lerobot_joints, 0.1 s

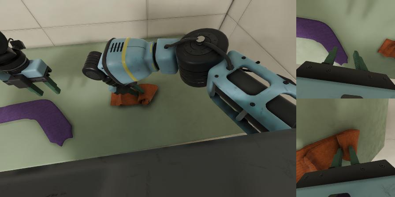R joints 115 -12 -111 60 88 -108 75, 498 -12 837, -3 -61 -79, -5 -79 61, 22. L joints 120 59 -91 108 91 -90 49, 489 311 923, 0 -1 -100, 1 -100 1, 50. Torso joints 392. Base. Head -8 58. Camera 188 -10 1281, 52 -7 -85, -14 -99 0
{"right_j1.pos": 115.2, "right_j2.pos": -12.3, "right_j3.pos": -110.8, "right_j4.pos": 60.2, "right_j5.pos": 88.3, "right_j6.pos": -107.6, "right_j7.pos": 75.2, "right_grip.pos": 20, "left_j1.pos": 119.7, "left_j2.pos": 59.3, "left_j3.pos": -90.7, "left_j4.pos": 107.7, "left_j5.pos": 91.2, "left_j6.pos": -90.1, "left_j7.pos": 49.2, "left_grip.pos": 45, "t1.pos": 392.2, "forward.pos": 0.0, "left.pos": 0.0, "turn_left.pos": 0.0, "pan.pos": -8.0, "tilt.pos": 58.1}

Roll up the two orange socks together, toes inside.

{"right_j1.pos": 116.1, "right_j2.pos": -13.4, "right_j3.pos": -109.9, "right_j4.pos": 59.2, "right_j5.pos": 88.8, "right_j6.pos": -108.8, "right_j7.pos": 74.8, "right_grip.pos": 20, "left_j1.pos": 119.6, "left_j2.pos": 59.2, "left_j3.pos": -90.7, "left_j4.pos": 107.7, "left_j5.pos": 91.2, "left_j6.pos": -90.1, "left_j7.pos": 49.2, "left_grip.pos": 45, "t1.pos": 392.2, "forward.pos": 0.0, "left.pos": 0.1, "turn_left.pos": 0.0, "pan.pos": -7.9, "tilt.pos": 58.0}
